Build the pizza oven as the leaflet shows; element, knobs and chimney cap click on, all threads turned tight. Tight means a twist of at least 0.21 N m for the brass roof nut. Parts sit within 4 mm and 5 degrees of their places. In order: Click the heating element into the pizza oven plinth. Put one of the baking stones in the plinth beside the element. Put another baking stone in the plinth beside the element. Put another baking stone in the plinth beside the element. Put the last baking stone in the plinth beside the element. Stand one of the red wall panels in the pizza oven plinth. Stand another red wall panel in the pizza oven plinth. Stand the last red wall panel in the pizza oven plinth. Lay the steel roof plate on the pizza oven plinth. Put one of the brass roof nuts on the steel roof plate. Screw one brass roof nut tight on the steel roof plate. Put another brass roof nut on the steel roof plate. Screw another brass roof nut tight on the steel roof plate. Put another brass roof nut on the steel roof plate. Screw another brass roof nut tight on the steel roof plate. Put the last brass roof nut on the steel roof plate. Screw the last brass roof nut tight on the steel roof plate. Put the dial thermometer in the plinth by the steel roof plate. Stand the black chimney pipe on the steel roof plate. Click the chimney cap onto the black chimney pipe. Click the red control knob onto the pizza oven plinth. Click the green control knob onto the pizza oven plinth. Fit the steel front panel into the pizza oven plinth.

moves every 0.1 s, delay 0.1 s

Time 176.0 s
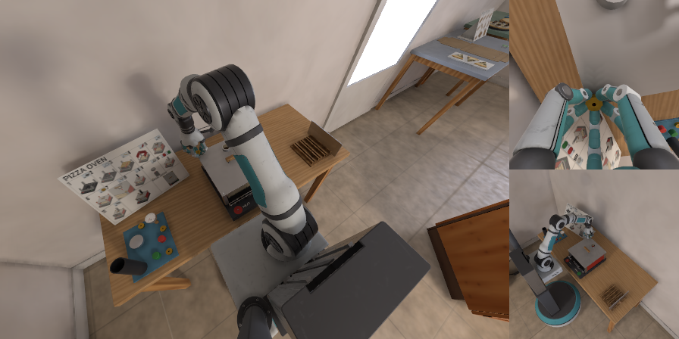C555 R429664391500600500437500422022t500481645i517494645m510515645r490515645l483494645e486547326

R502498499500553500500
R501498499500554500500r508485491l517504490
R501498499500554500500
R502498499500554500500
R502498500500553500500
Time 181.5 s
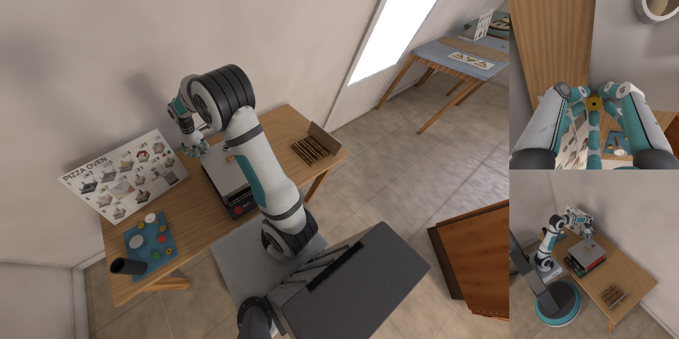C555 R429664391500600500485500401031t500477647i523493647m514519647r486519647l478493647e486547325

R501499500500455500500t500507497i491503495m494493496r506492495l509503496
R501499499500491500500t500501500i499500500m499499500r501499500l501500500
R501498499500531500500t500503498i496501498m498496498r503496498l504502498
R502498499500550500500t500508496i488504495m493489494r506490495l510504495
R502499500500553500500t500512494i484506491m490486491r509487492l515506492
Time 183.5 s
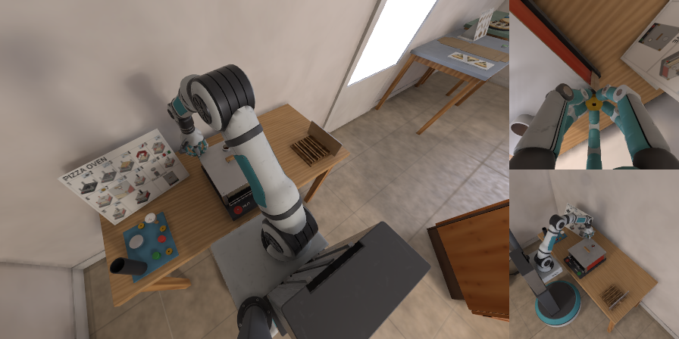C555 R429664391500600500465500594022t500481646i518494646m511516646r489515646l482494646e486547325

R501498499500554500500t500508495m494489493r505490494l510504494
R501498500500553501500t500508496i489504494m494490494l510504495
R501498500500553501500
R501498500500554500500t500510495i486505492m492487492r507487492l513505492
R501498499500554500500t500511495m492486492l514505492
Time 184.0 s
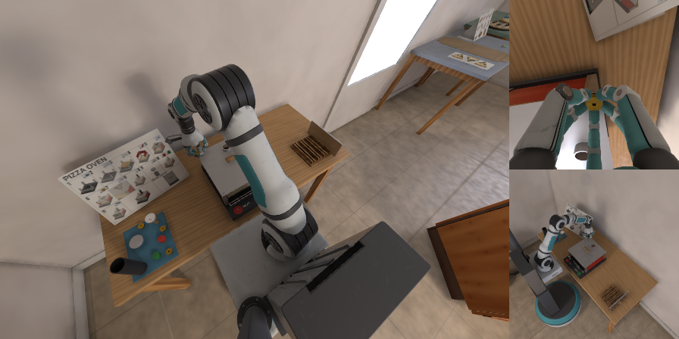C555 R429664391500600500560500580023t500481646i518494646m511516646r489515646l482494646e486547326

R501498499500554500500
R501498500500554500500t500510495l513505493
R502498500500553500500t500508496i488505493m494488493r506489494l511504494
R502498500501553501500t500504498i494502497m497495497r503495497l505502497
R501498500501554501500t500500499i500500501m500501500r500501500l500501500
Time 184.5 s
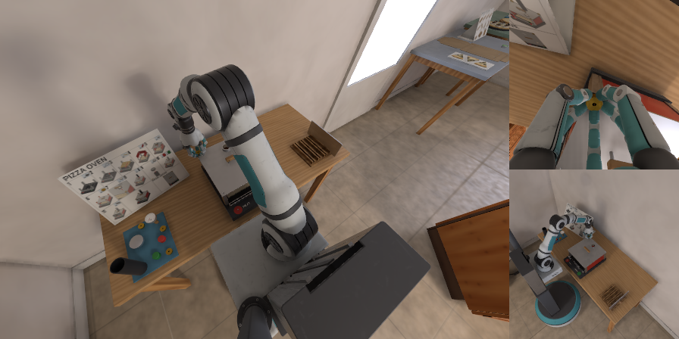C555 R429664391500600500600500503022t500481646i518494646m511516646r489515646l483494645e486547326

R501498499500540500500t500499500i501500500l499500500
R502498499500518500500m500501500r499500500
R502499500500504500500t500499500i501500499r499500500l499499500
Rt500498499i502500499m501501499r498501499l498499499
Rt500497499i503499499m502502499r498502499l497498499
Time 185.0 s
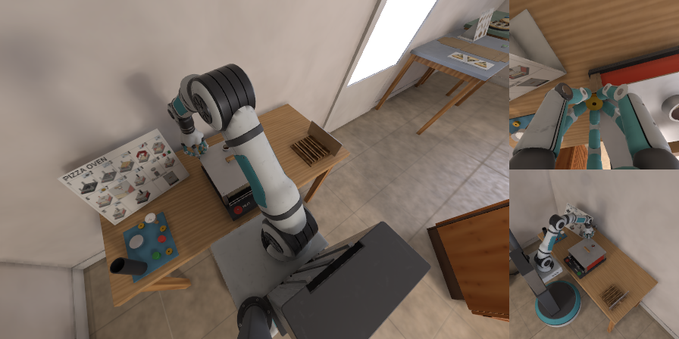C555 R429664391500600501581501441026t500479646i519494646m512518646r488517646l481494646e486547325

R501499499500490500500t500498500i502499500m502502500l498499500
R501499499500469500500i502499501
R502500499500453500500t500499501r499501501l499500501
R502500500500448500500i502500501m501501501r499501501l499500501
R501499500500447500500t500499500i501500500l499500501
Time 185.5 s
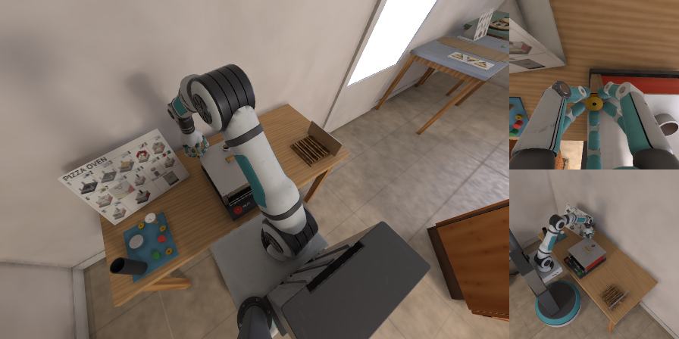C555 R429664391500600501597500477032t500476646i522493646m514519646r487519646l478492646e486547325

R501499500500446500500
R501499499500446500500l499500500
R502499500500447500500
R502498500500447500500
R502499500500446500500
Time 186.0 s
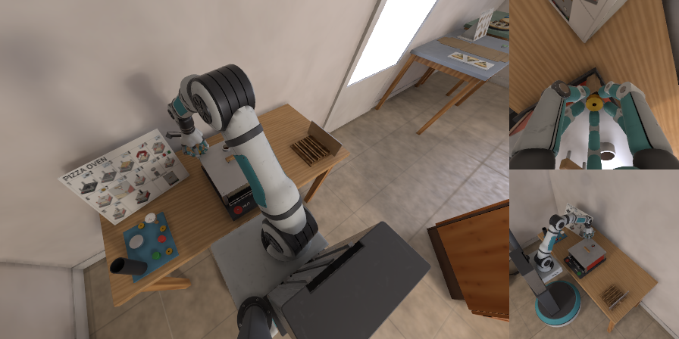C555 R429664391500600501572500569033t500475646i523493646m514520647r486520646l477492646e486547326

R501499499500446500500
R501499499500447500500
R501499500500447500500
R502499500500447500500
R502499500500446500500
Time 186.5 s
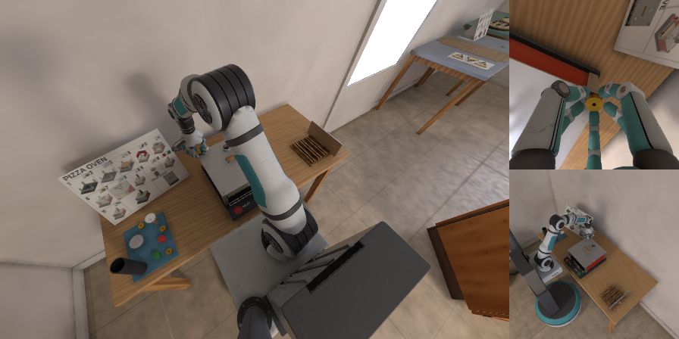C555 R429664391500600500482500598033t500475646i523493646m514520647r486520646l476492646e486547326

R501499500500446500500
R501499500500447500500
R501499499500447500500
R501499499501446500500
R501499499501446500500
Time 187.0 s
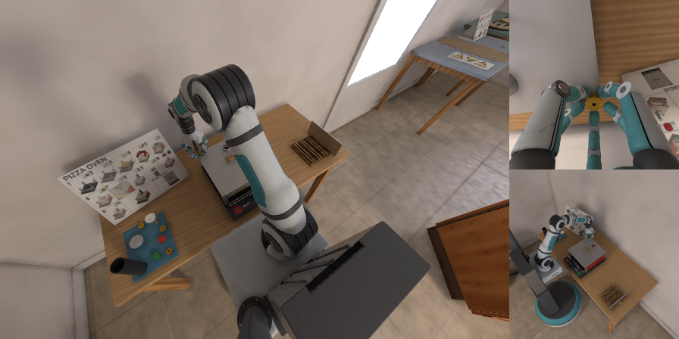C555 R429664391500600500408500538033t500475646i523493646m514520647r486520646l476492646e486547326

R502498500500447500500
R502499500500447500500
R501499500500447500500
R501499499500446500500
R501499500500446500500
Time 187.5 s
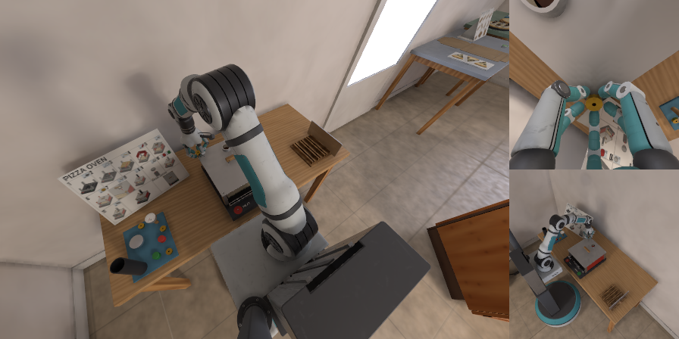C555 R429664391500600500418500443033t500475646i523493646m514520647r486520646l476492646e486547326

R502499500501447500500t500502500i498500500m499498500r501498500l502501500
R502499500501447500500t500504500i496501500m497496500r502496500l504501500
R501498499500446500500l504501500
R501499499500446500500t500501500i499501499m499498499r501499499l502500499
R501499500500454500500t500505498i493503497m495493496r505494497l508503497
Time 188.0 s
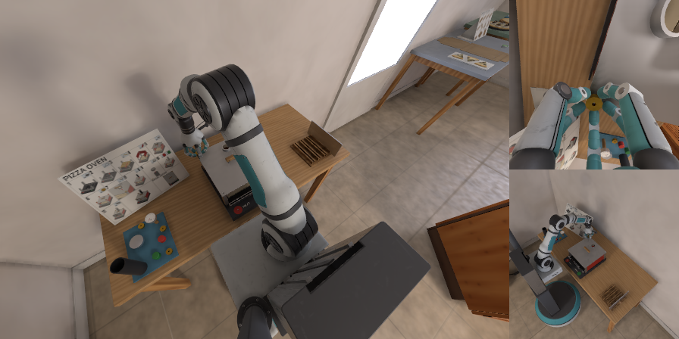C555 R429664391500600500503500400027t500478646i521493646m512517647r487517646l479493647e486547326

R502499500500491500500t500510494i486505492m491487491r509488492l515505492
R502499500500531500500t500514493i480506489m488482488r512484489l520507489
R502499500500550500500t500510495i485505492m490486491r509487492l515505491
R502498500500553500500t500510495i484505492m489486491r509487492l516506491
R502498500500554500500t500512494i483506490m488484489r510485490l517506489
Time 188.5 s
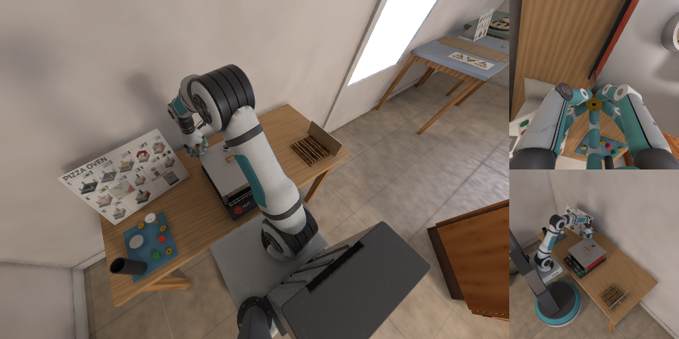C555 R429664391500600500500500400021t500481645i518495645m511515646r490515645l482494645e486547326

R502499500500554500500
R502499500501554500500
R502499499501554500500
R502499499500554501500
R502499499500553501500
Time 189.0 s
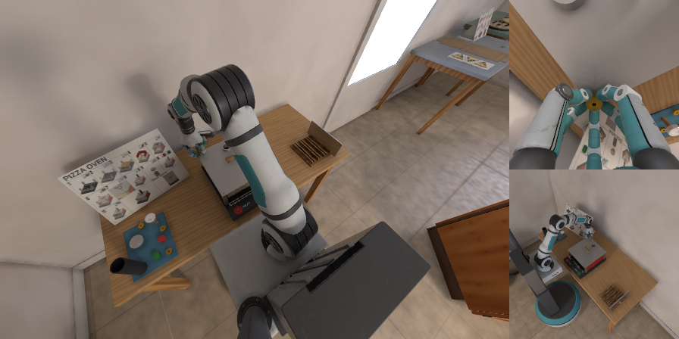C555 R429664391500600501416501446021t500481645i518495645m511516646r490515645l482494645e486547326

R502499499500553500500
R501499499500554500500
R501499499500554500500
R502499499500554501500
R502499499500554501500t500511494i483505490l517508490
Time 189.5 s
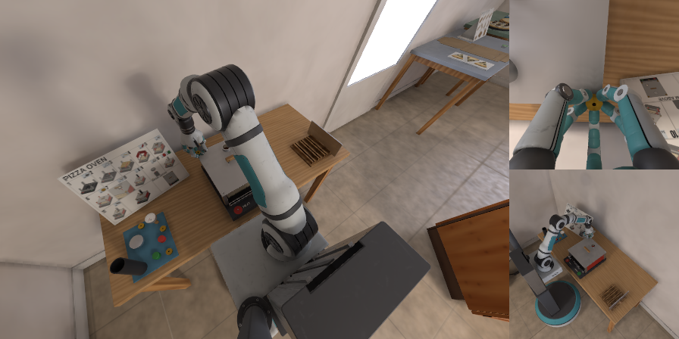C555 R429664391500600501405500533021t500481645i518495645m511516646r490515645l482493645e486547325

R501499499500553500500
R501499499499553500500
R501499499500550501500
R501500500500532500500m487484488r509484489l517505489
R501499500500512500500
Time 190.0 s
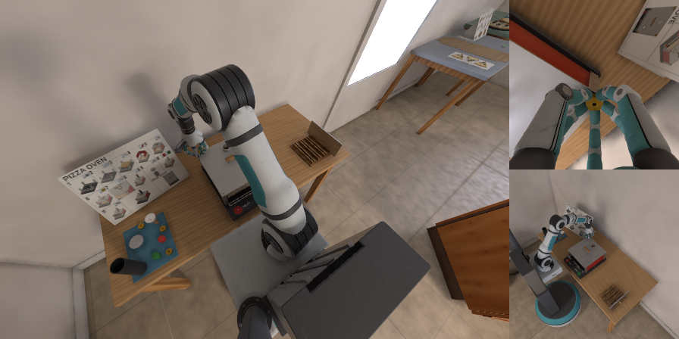C555 R429664391500600500483500599022t500481645i518494645m512515646r491516645l482496645e486547325

Ri483508489m486485488r507483490l517503490
hold
R501499499500502500500t500514492i480510487m484482486r508480488l520504488
R501500499500512500500t500517490i476511483m483479482r510478484l524505484
R501500499500522500500m482478482r511477484
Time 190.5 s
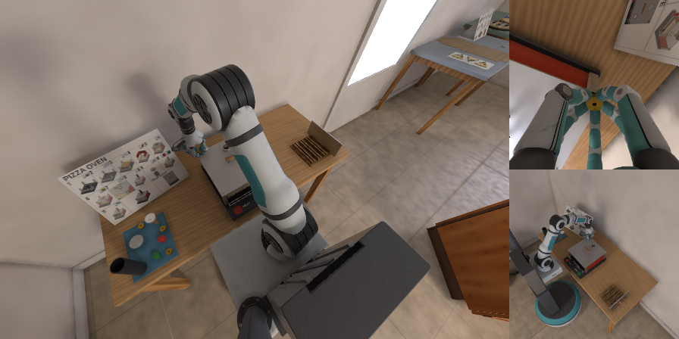C555 R429664391500600500495500600021t500481645i518494645m511515646r491515645l483495645e486547326

R501500499500527500500
R501501499500528500500m483478482r510477484
R501500499500529500500
R501500499500529500500
R501500499500528500500
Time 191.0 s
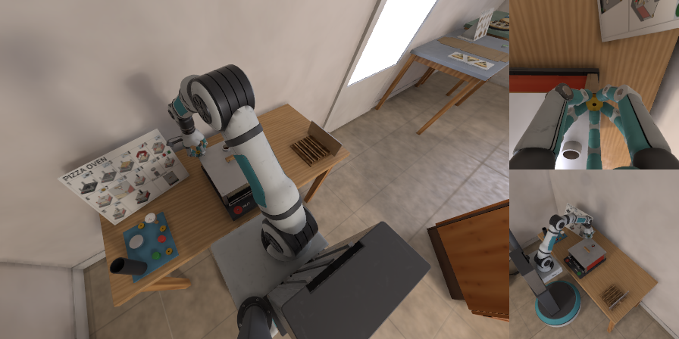C555 R429664391500600500540500592020t500481645i518495645m509516645r490514645l483494645e486547326

R501500500500528500500i476511483m486477483l524507484
R501500500500528500500
R501500500500528501500
R501500500500528501500
R501500500500529500500i476512482m485477482r509476483l524505484
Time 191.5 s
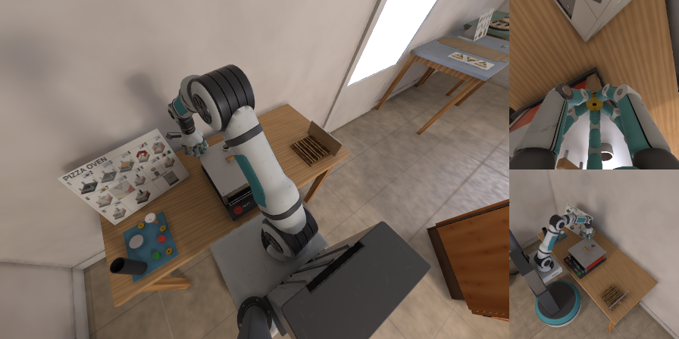C555 R429664391500600500580500561021t500481645i518494645m510515645r491515645l483495645e486547326

R501500500500529500500
R501500500500528500500t500518489i478516482m483480482r506474483l525500484
R501500499500528500500i480519483m482482483l526497484
R501500499500528500500i481521484m480484484r502472484l527494484
R501499499500529500500i482523484r501471484l527492484
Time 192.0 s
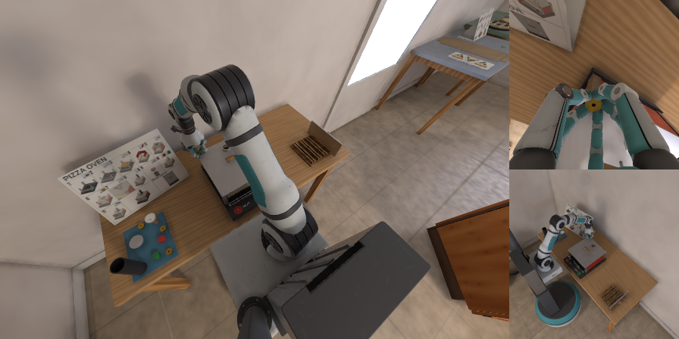C555 R429665391500600500599500513020t500482645i514489644m513511644r496517644l482500644e486547326

R501499499500528500500
R501499499501521500500i483525483m478486484r499470484l528490484
R501499499501514500500i483526483r498469484l528489484
R501499499500511500500t501517489i483527483m477487484r497468483l529488483
R501499499500511500500
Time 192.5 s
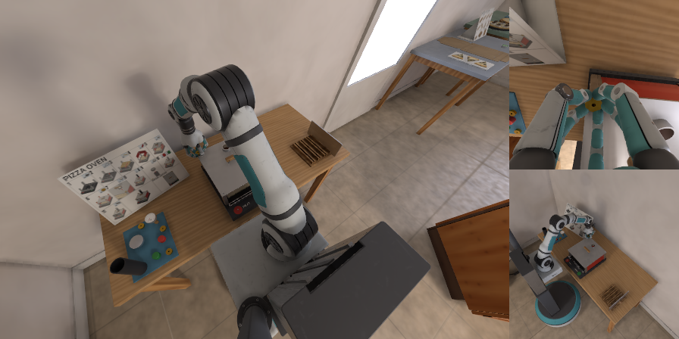C555 R429665391500600501596500474020t500482645i514489644m513511644r496517644l482498645e486547326

R501499500500498500500
Rt501517490m476488484
R501499499
hold
hold
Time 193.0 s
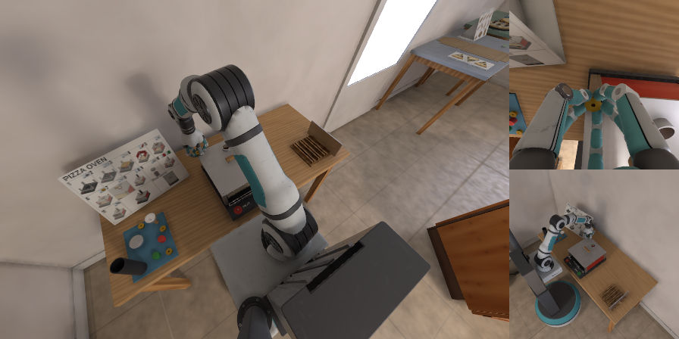C555 R429665391500600500596500474019t500481645i515491644m511513644r494517644l481494645e486547326

R501498499500499500500t501513492i484518487m487487489r501475487l524499486
R501497499500497500500t500505498i495505497m494496497r501492497l508499497
Rt500499500i501500500m501500500r500501500l500500501
Rl499500500
Rm500501499r499500499
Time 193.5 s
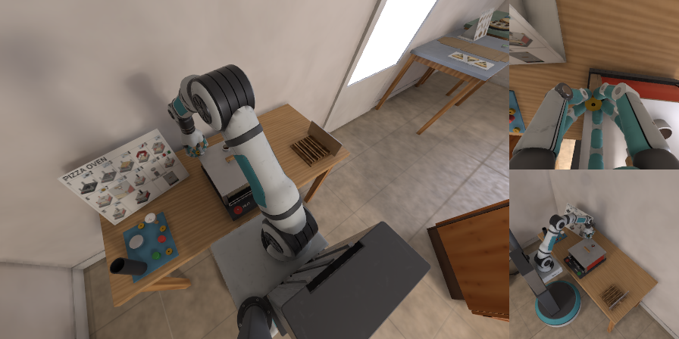C555 R429664391500600500597500477023t500480646i517489645m512514645r494518645l480494646e486547326

Rt500500499i500501499l499499499
Rt500497499i502500499m500502499r497501499l498498499
Rt500494500i506501500m503506500r493503501l495497500
Rt500494501i509502501m504508501r491505502l495498501
Ri507502502r492503502
R501494500t500498501m502503502
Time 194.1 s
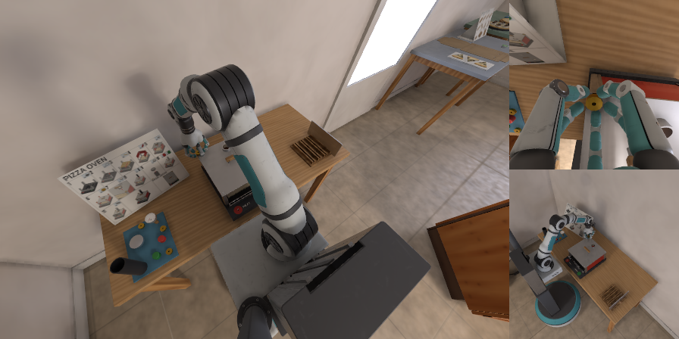C555 R429664391500600500597500476036t500474645i523491645m515520645r487522645l475491646e486547326

R502488500r498500501
R501475498500499501500
R501464495500497501500r499500500
R498463483500492500500i499501500m498498499r500499500l501501500
R495472468500486499500t500504499i494502498m495494497r504494498l506502498
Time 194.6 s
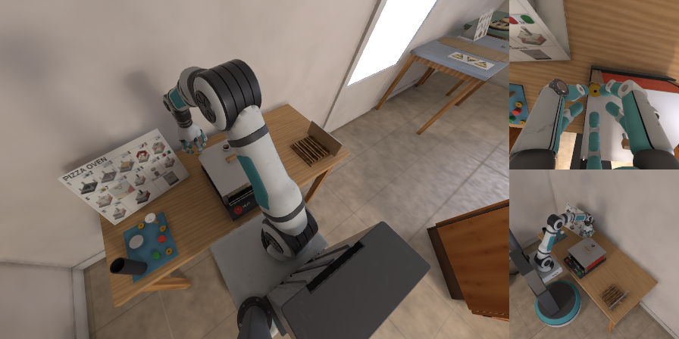C555 R429652389500600501598501480040t500473646i526491646m517522647r484523646l475491646e489543322

R492488455500479500500t500501500i500500501m499500499r501499500l500500501
R491504447500472500500t500499501m501502501r500501501l498500501
R490514442500466500500t500498501m502503502r499502501l497499501
R489517441500462500500i501500500
R490517440499459500500
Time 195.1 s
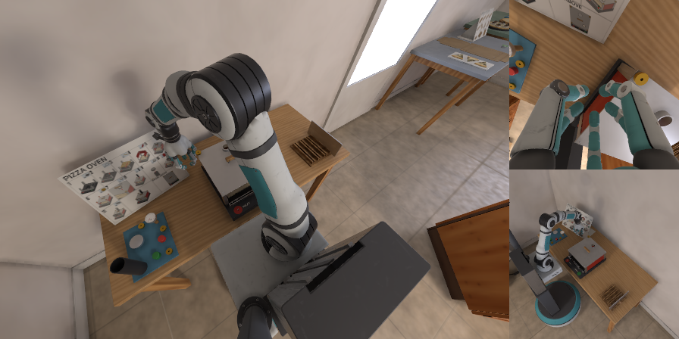C555 R423652363500600501596500529038t500473647i525492647m516522647r485522646l475492647e492536309

R490516440499458500500
R490516440500457500500
R490516441500456500500
R489516442499456500500
R489517442499457500500
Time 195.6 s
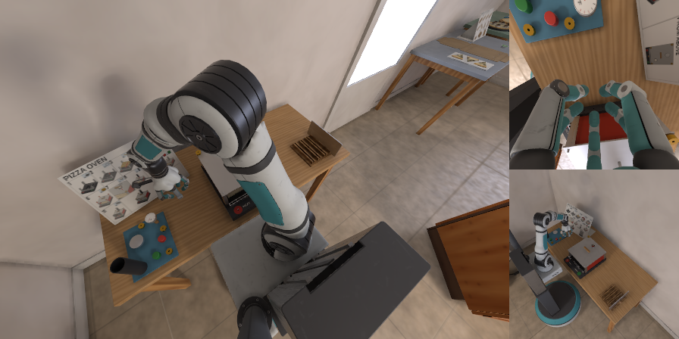C555 R417661331500600501546499589038t500473647i525492646m516522647r485522646l475492647e490534299

R490517440499458500500
R489516440499459500500
R489516440499461500500
R489517440499465500500
R490519446499471501500
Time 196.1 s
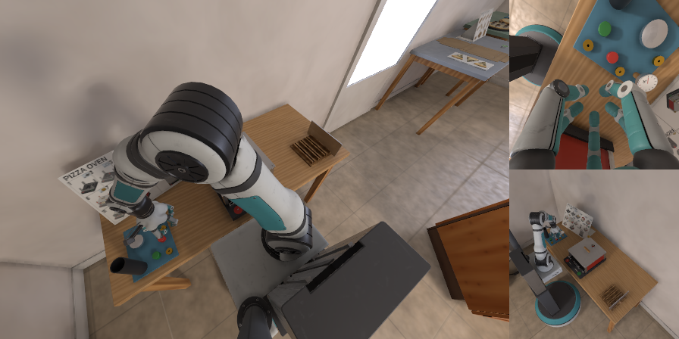C555 R410671299500600501471499596038t500473647i525492646m516522647r485522646l475492647e483536290

R492523454499478501500
R495524470499486500500
R498523486500494500500
R500515496
R501506500
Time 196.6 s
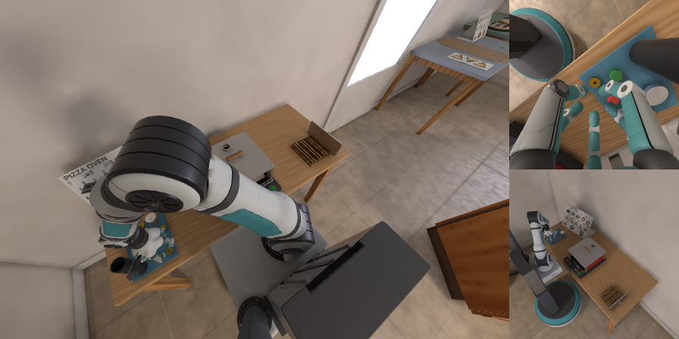C555 R407683282500600501445499583038t500473647i525492646m516522647r485522646l475492647e473542282

R501501501
hold
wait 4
R501499501
hold
hold
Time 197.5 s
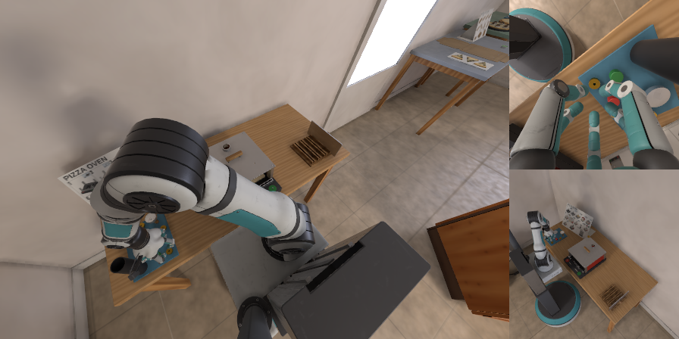C555 R406684282500600501445499584038t500473647i525492646m516522647r485522646l475492647e472542282

hold
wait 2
R501505500
R501512500499499500500
R500522500
R500529500
